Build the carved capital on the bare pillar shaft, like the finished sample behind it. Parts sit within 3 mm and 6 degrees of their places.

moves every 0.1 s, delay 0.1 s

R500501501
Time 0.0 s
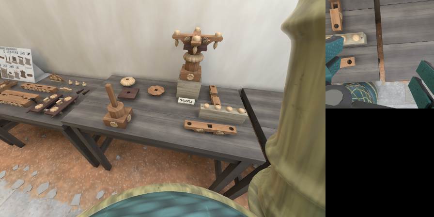C543 R631550341506594533583514446112e521457287 E491543

R500501501e504493484
Re510489473
Re514487467
Re515487465
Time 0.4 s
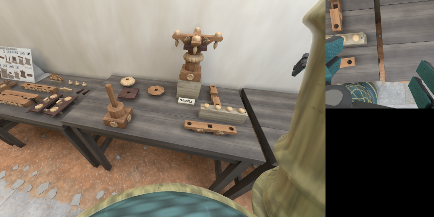C543 R631550341506594533583514446112e523455283 E491543

Re515487466
Re510491473
R499501501
hold
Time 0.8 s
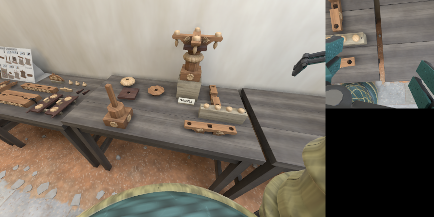C543 R631550341506594533583514446112e529451274 E491543

hold
hold
hold
B497500495
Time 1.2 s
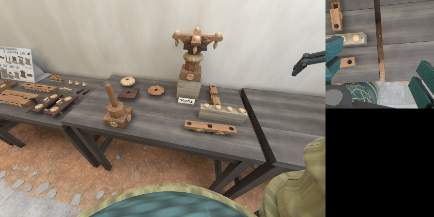C543 R631550341506594533583514446112e529451274 E491543

B492500484
B484500470
R502501498 B477501456
R503501498 B472502444
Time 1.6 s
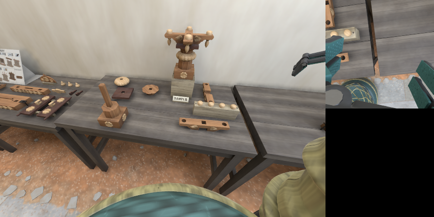C543 R631550341507594533583513446112e528451275 E491543

B467502436
B464502433
R500496493 B462503430
B462503428
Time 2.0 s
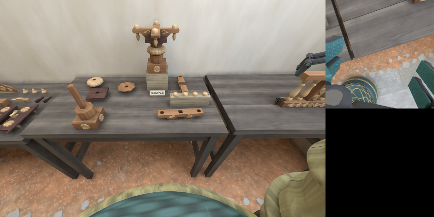C544 R632551338506595532583513446112e528450269 E491543

B464502433
B468502441
B472502448
B478501460
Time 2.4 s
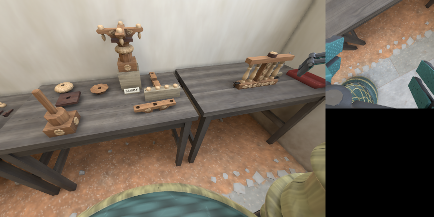C544 R632550337506594533583514446112e529449269 E491543

R499499501 B486501475
R496501505 B493500488
R497501504 B498500499
B500500508
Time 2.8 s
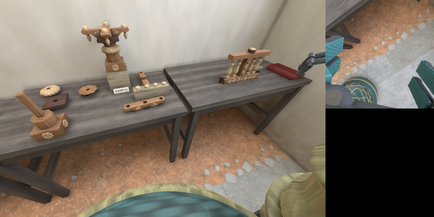C544 R632550338506594533583514446112e530449267 E491543

B501500517
B501500525
R498500501 B500500532
B500500539
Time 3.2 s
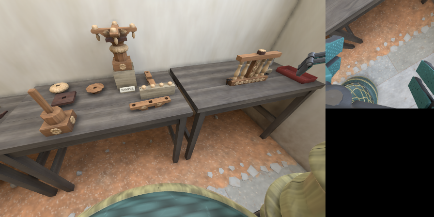C544 R632550338506594533583514446112e530450267 E491543

R499499500 B500500546
B500500553
R499500501 B500500559
B500500564
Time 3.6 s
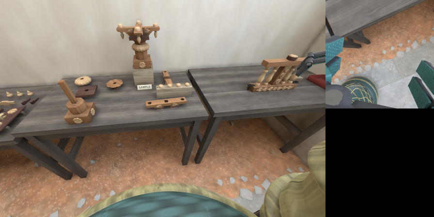C544 R631550338506594533583514446112e529450268 E491543

B500500568
B500500573
R499499500 B500500576
B500500578
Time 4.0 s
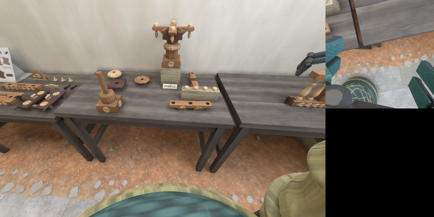C544 R631550338506594533583514446112e529450268 E491543

R499500500 B500500581
R499500500 B500500582
B500500583
B500500582
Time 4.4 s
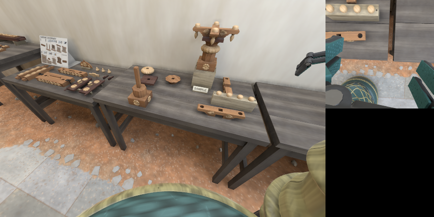C544 R631550339506594533583514446112e530450267 E491543

B500500581
B500500579
B500500578
B500500573
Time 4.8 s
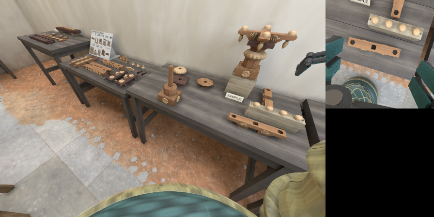C544 R631550339506594533583513446112e529450268 E491543

B500500569
B500500565
B500500560
B500500554
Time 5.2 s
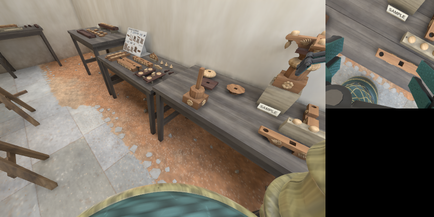C544 R631550339506594533583513446112e530450267 E491543

R501500499 B500500548
B500500541
B500500534
R500499499 B500500526
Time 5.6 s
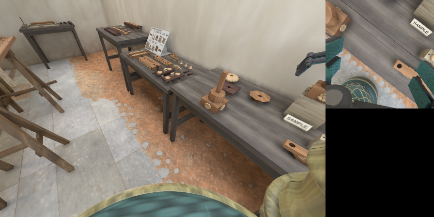C544 R632550338506594533583513446112e529450268 E491543

B500500519
B500500511
R501500499
hold
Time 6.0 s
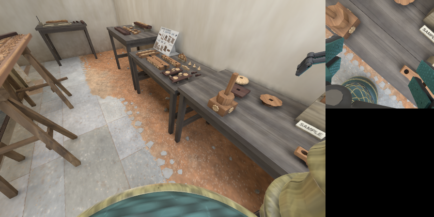C544 R632550338506594533583513446112e529450268 E491543

hold
hold
hold
E489497
E463490
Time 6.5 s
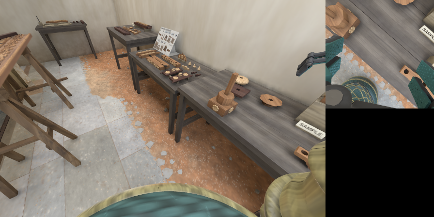C543 R631550339506594533583514446112e529450268 E491543

E429482
E398474
E378468
E372466
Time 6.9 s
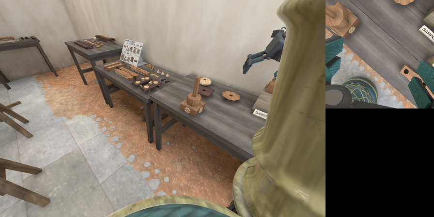C539 R591552373496594533596514474112e515452274 E473539

E383469
E408476
E444486
hold
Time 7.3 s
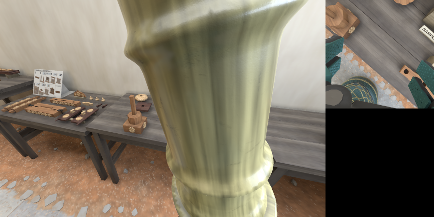C531 R508555398480594527596514524112e489455275 E444531

hold
hold
hold
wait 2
R495503505501497500500e492502506
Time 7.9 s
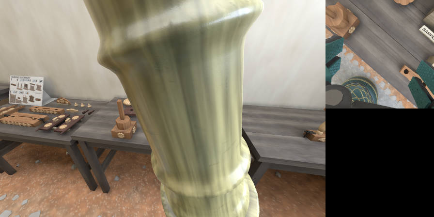C531 R502555398479594526595514527112e488455274 E442531

R489507512503493499500e484505513
R481512520504489499500e479508521
R475516526506485499460e476510527
R471519531507484499460e474512532
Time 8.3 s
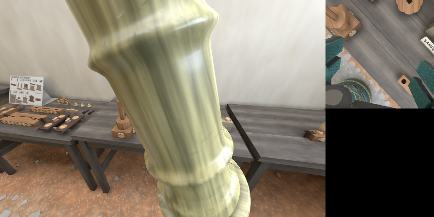C531 R494560406476593528590510543111e479458283 E442531

R468521534507484499460e485509535
R466522536507484499467e501505535
R467522536508484499500
R467522536508484499500
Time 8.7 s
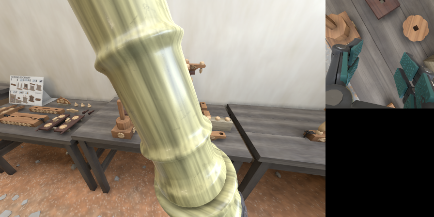C531 R480570422471591531577503564066e476462299 E442531

R466521536508485499500
R465522536508485499500
R465522535508486499500
R466521535508486499500
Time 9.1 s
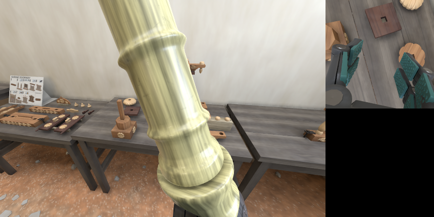C531 R467579436467588533563495578066e479464312 E442531

R466522536508486499500e507515541
R466522536508486499500e506517542
R466523536508486499500e506519542
R466522536508486500500e507521542
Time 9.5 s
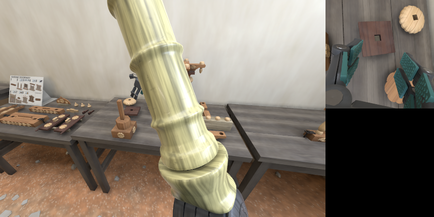C531 R451590454461585535542483589066e481473334 E442531

R466522536508486500500e507523541
R467523535509486499500
R467524535509486499500e511527541
R467523535510486499500e512530542
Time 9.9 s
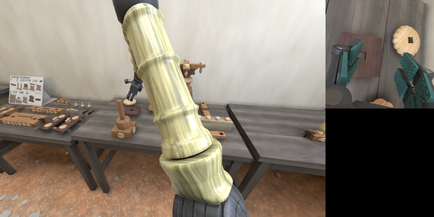C531 R438600468456583535524473593066e482482348 E442531

R468524535510486499500
R472523532509487499500
R475521527508488500500
R480517522508490500500
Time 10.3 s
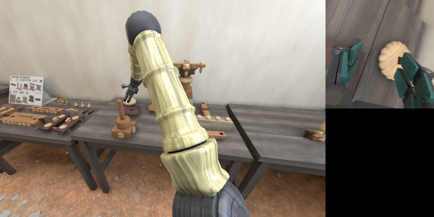C531 R424612484450579536502460592066e484500367 E442531

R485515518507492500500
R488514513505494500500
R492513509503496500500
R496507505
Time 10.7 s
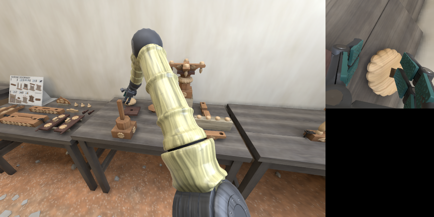C531 R419619490448577536493454589066e485508375 E442531

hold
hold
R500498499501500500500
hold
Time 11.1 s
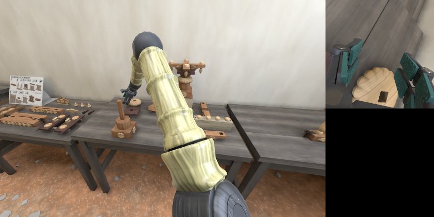C531 R419620491447577536493453588066e485509375 E442531

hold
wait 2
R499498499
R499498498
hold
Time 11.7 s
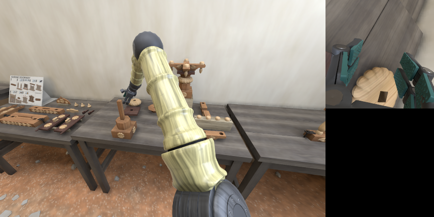C531 R419619491447577537493453588066e485509375 E442531

hold
hold
R500488498
R500476496
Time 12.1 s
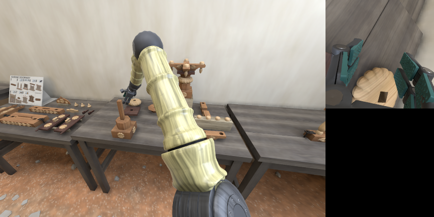C531 R419618490447577537493453588066e485508374 E442531

R499468495
R499467495
R500473497
R500479498
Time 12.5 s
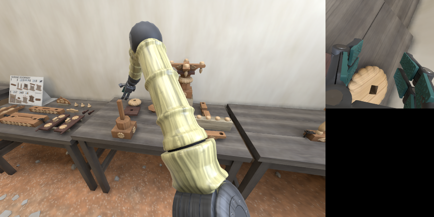C531 R418606489447576537493453588066e485502370 E442531

R500489499
hold
R500500500
hold
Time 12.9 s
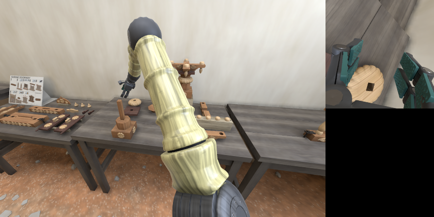C531 R419602488447577537493453588066e484500367 E442531

B501500500
B510500501
B525500501
B537500500
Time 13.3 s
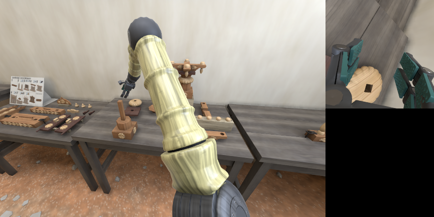C531 R418601489447576537493453588066e484500367 E442531

B541500500
B536500500
B522500499
hold
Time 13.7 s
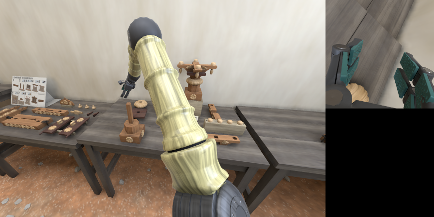C531 R419603488448577537493453588066e485500367 E442531

hold
hold
hold
hold
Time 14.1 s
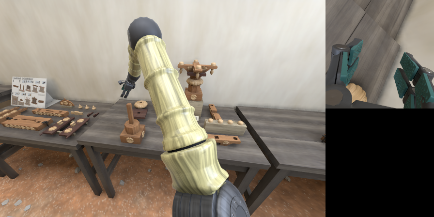C531 R419602489447577537493453588066e484500368 E442531

hold
hold
hold
hold
hold
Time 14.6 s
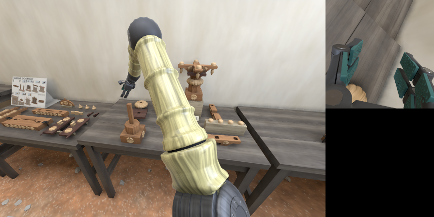C531 R419602489447577537493453588066e484500367 E442531

hold
Re501498502
Re501496503
R500500499e501494504
Re501494505
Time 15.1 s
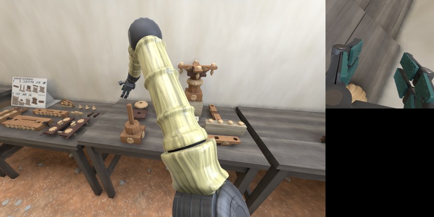C531 R418604489447577537493453588066e484500369 E442531

Re501493505
Re502493506
Re502492507
Re502491508
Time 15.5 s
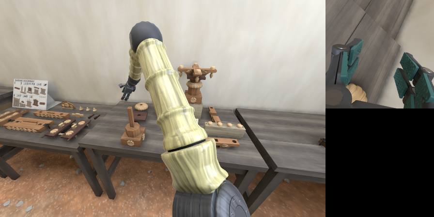C531 R418609488447577537493453588066e485503370 E442531

Re503490509
Re503490509
Re503490509
Re503491509
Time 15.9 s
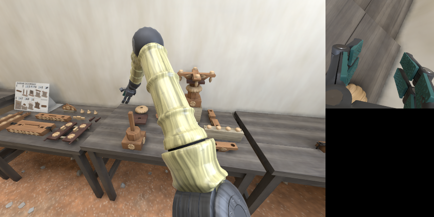C531 R418617488447577537493453588066e486506374 E442531

Re504491509
Re504491509
Re503491509
Re503491509
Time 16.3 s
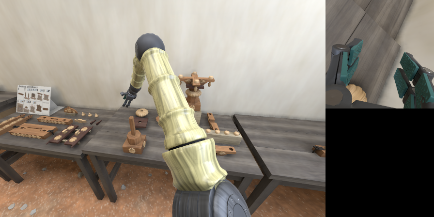C531 R418626488447577537493453588066e487511377 E442531

Re504491509
Re504492509
Re504493509
Re504493508
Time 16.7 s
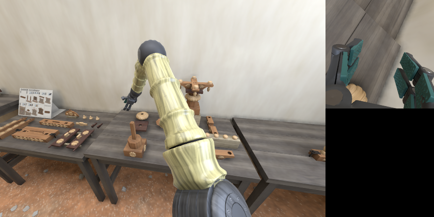C531 R419635488447577537493453588066e489516381 E442531

Re504493508
R500499499e504493508
Re504493508
Re503494507
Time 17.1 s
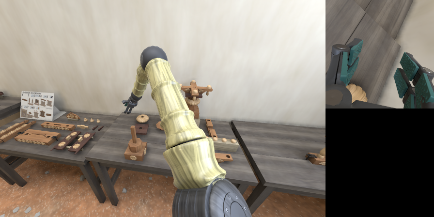C531 R418645488447577537493453588066e490522386 E442531

R500499499e503496506
Re503496504
hold
R500498500e501498502
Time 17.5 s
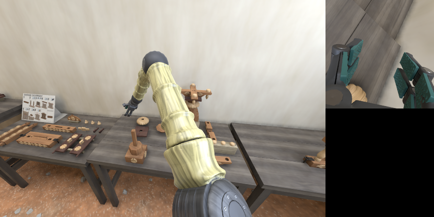C531 R418651488447577537493453588066e491526387 E442531

hold
hold
hold
R500498499
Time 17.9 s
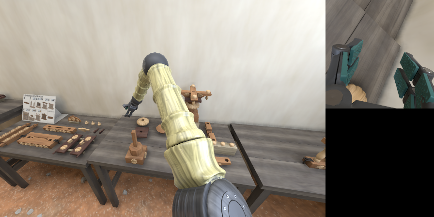C531 R418652489447577537493453588066e491528388 E442531

hold
hold
R499496493500503500500
R499494487500507500500
R499493483500511500500
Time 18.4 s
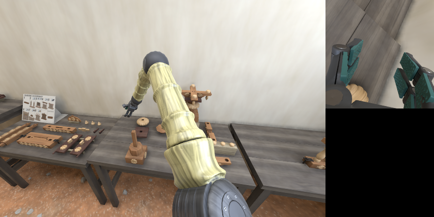C531 R418651487448577538496453588066e492526387 E442531

R499493482500515500500
R499493483500517500500
R500494485500518499500
R501495486500518499500
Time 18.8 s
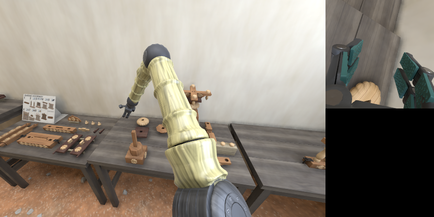C531 R418649480458576549516453587066e493519384 E442531

R501494487500518500500
R502495490500518500500
R503497493500518500500
R503499496500518499500
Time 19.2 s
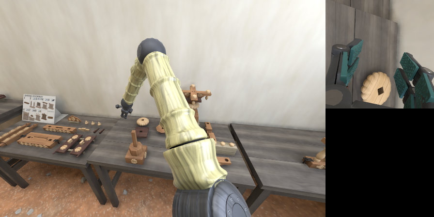C531 R419647475473576559539453579066e488514380 E442531

R503499498500519499500
R503499501500519500500
R505501503500518500500
R506503506500518499500
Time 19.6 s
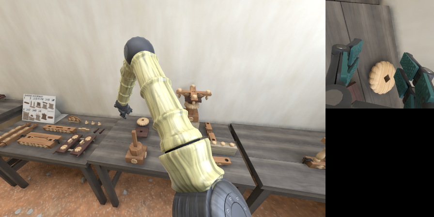C531 R421647476493576564562453563066e476514375 E442531

R505503508500518499500
R505504510500518500500
R507506513500518500500e490518506
R508508516500518500500
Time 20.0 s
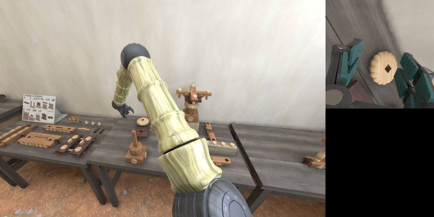C531 R424649480511577563577453543066e472521377 E442531

R507510517500518500500
R509512519500518500500
R509514520500518500500
R509516521501517500500
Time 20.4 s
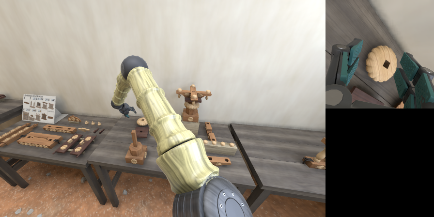C531 R427654488526577558585453524066e469530380 E442531

R509518520501514500500
R508519517500511500500
R508519513500508500500
R507518508
